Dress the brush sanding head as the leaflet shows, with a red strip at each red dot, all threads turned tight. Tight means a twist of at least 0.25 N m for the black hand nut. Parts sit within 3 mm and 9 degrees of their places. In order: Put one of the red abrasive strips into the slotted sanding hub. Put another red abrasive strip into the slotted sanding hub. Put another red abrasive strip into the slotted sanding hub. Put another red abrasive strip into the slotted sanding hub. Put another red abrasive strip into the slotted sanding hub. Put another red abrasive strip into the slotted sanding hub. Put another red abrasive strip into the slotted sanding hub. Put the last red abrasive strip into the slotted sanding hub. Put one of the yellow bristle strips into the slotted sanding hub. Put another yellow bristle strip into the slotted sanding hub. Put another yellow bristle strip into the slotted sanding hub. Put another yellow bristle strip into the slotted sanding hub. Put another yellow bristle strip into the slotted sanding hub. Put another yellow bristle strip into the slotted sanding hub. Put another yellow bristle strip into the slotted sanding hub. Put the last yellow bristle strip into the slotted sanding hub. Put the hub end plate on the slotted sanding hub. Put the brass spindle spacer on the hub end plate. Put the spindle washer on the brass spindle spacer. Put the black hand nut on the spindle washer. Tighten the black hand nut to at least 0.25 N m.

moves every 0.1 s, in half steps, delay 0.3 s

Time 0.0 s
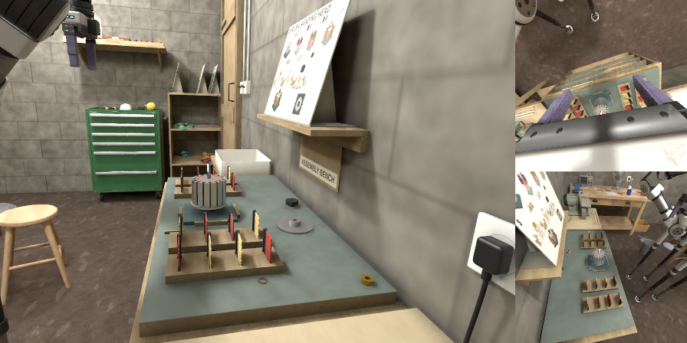C514 R379488473499600500485500599110e402468394

hold
B504499500
B516496501
B531491503
B546487505
B555485505
B558484505
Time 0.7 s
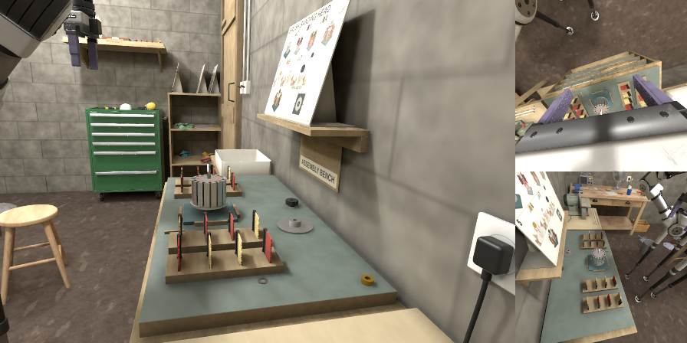C514 R383487473500600500485500599110e408468394

B556484505
B548486505
B536490503
B520495502
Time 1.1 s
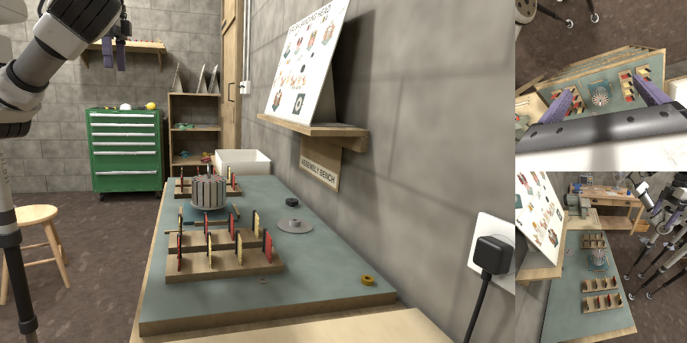C514 R407488471499600500484500599110e432468393

hold
hold
hold
hold
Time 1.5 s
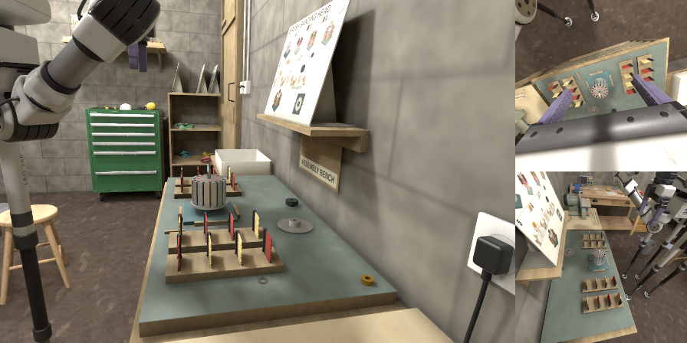C514 R417488471499600500483500599110e443468393

hold
hold
hold
R503512505500506500460
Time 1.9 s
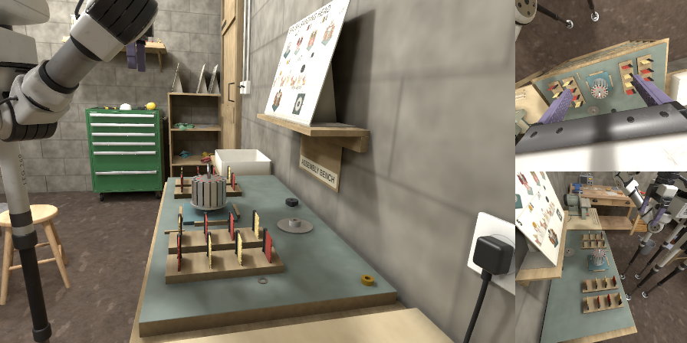C514 R416488471499600500483500599110e442468393

R506528513500516500460
R513556525500530500460
R520582536500544500460e518520510
R524608548500558500460e539544528
R527624558502568501460e542550537
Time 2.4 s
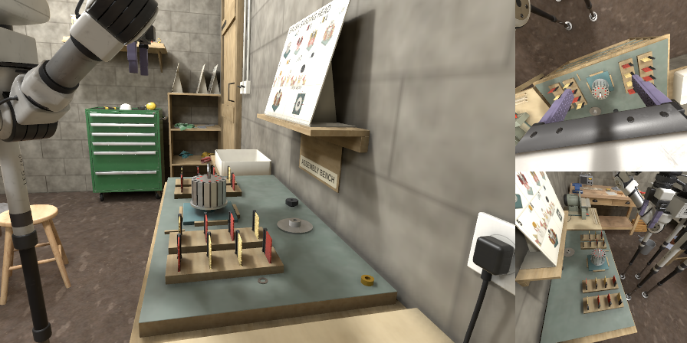C514 R418493474499600500494500600092e442468393

R528630560503572499460e539552540
R528630560503574499468e540558545
R528632560503574499500e538560551
R530632561502574501500e528544549
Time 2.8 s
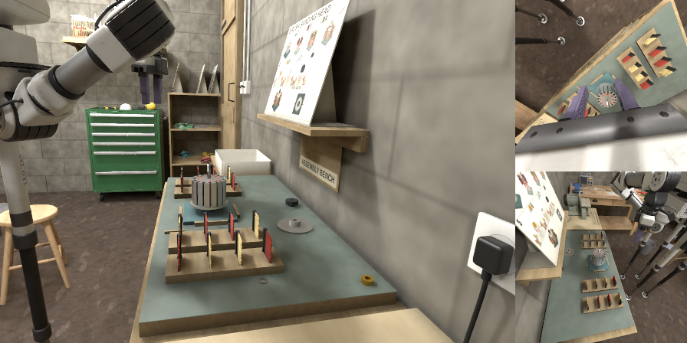C514 R423517484499600500537501593034e449477399

R530632561501572498500e521532551
R528628560501572498500e517528556
R526618555503566499500e514528553
R525598546503556499500
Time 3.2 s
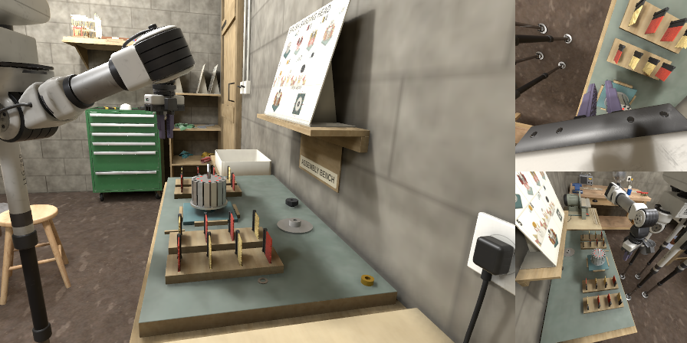C514 R429543496499600499578501562017e456486410

R516570533503540499500
R509542522502526501500
R507520511
hold
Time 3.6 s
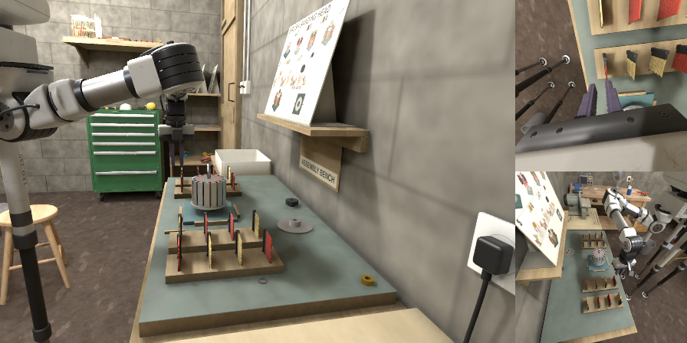C514 R434564505500600499596500528017e458491419

R500500500501500498500
hold
R500500500
R502502501
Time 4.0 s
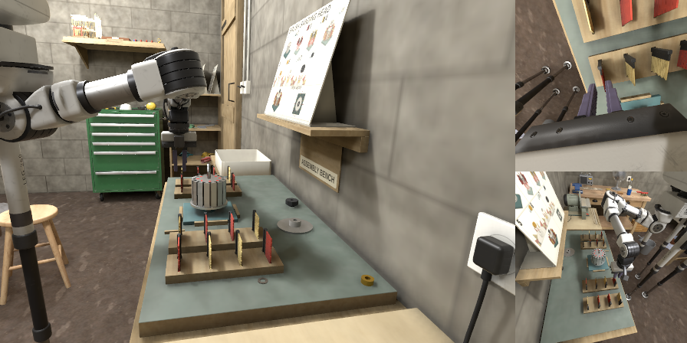C514 R434566507500600500597500522017e459493420

R505506504
R505512504
R503520503
R501530503
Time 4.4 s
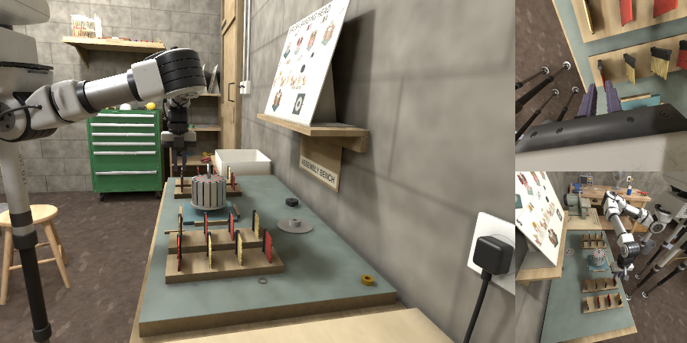C514 R435567507500600500597500522017e459493421

R501540503
R500540500
R500530500
R500518500500500500483
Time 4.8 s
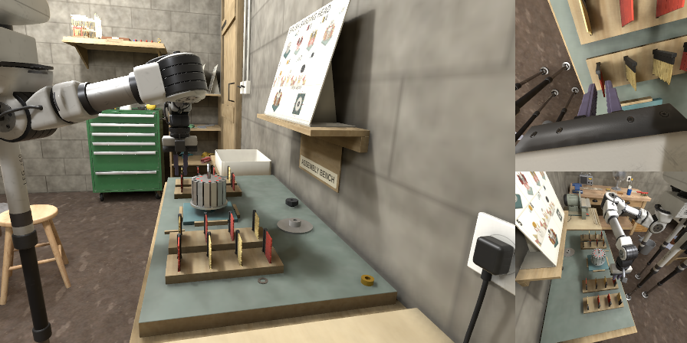C514 R435573508500600500597500522017e459496422

hold
hold
hold
hold
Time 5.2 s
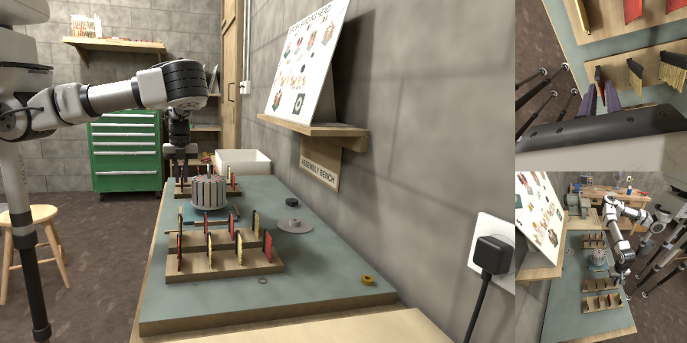C514 R435577508500600500597500522010e460498423

hold
R500492500
R500480500
R502454494500506500500
R504424487500514500500
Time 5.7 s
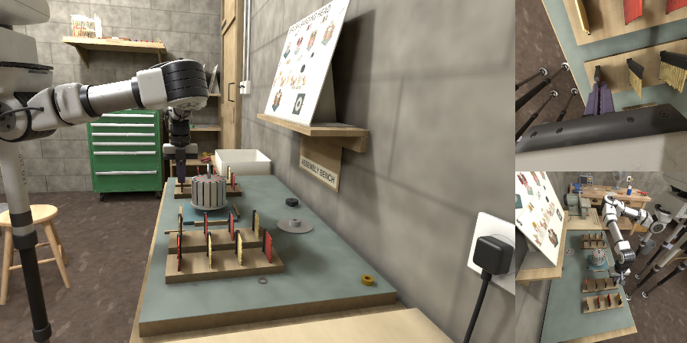C514 R435577508500600500597500522002e460498423

R511398468499532497500e484450459
R520384446495556496500e485458438
R528392421493582496500e486478422
R535416400491602495500e480480413
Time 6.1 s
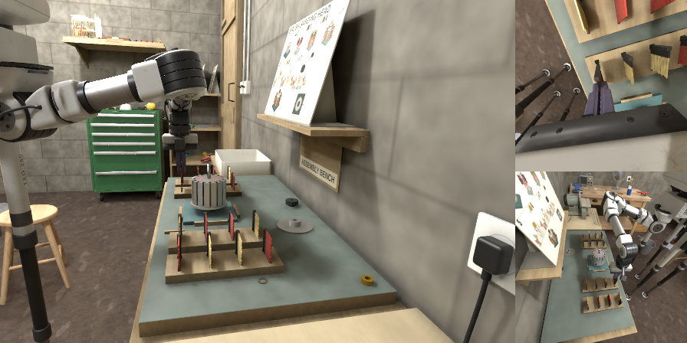C514 R436563505501600500599499512002e458490418

R537448390489612494500e480494407
R536474386487616496500e475494405
R534492391487610500500e468490411
R531500401489600503500e461480420
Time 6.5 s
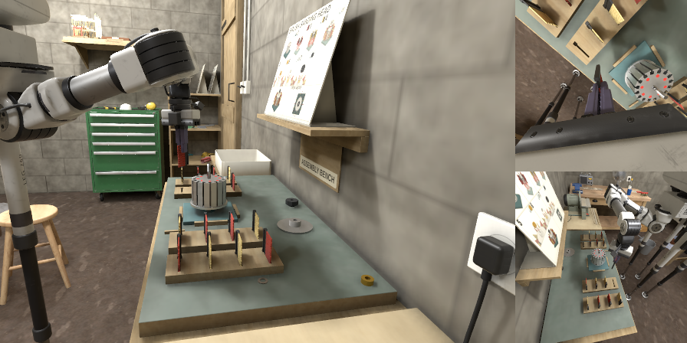C514 R442545486502600493587495450002e454486400

R523506423491580501500
R515516448493554502500
R508518471496530501500
R504514489
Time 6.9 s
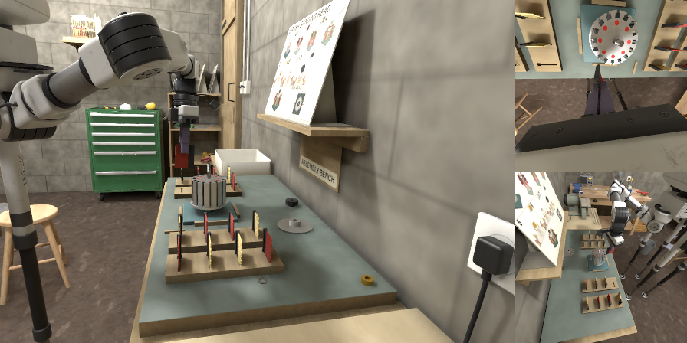C514 R448544467495599487535489407002e447484384

R501508498
R500504500500500500500
hold
R500500500
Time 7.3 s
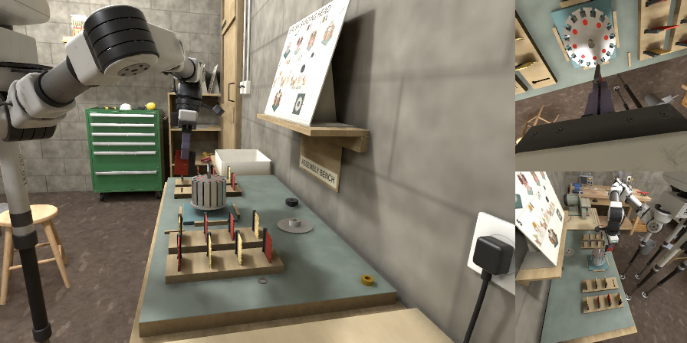C514 R449547463493599486523488403002e446484381

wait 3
R502506501
R504512501499500502500
R502514501
R501512503
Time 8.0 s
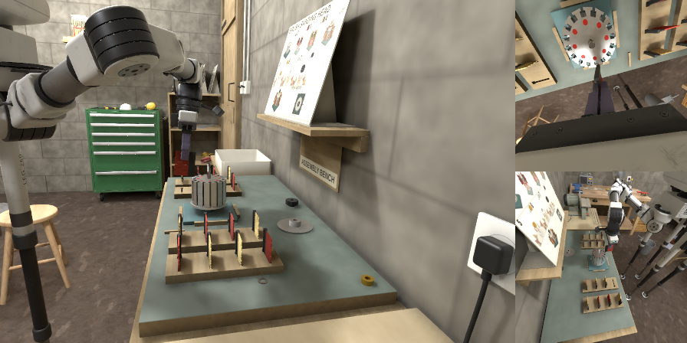C514 R449548463493599486523488403002e446484381

R503508509
R506508515503500499500
R504512508512498496500
R497510497520498492500
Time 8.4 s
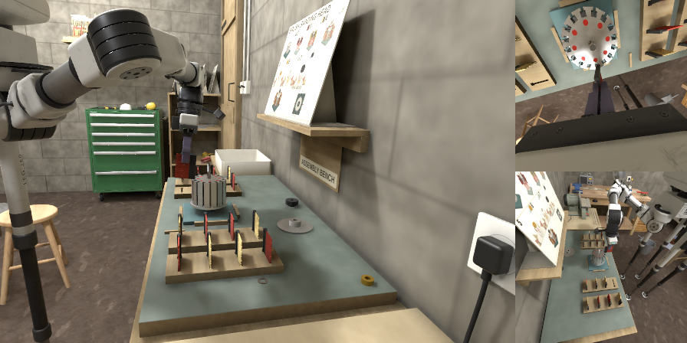C514 R449549464492599485522487403002e447485383

R497508495520498492500
hold
hold
hold
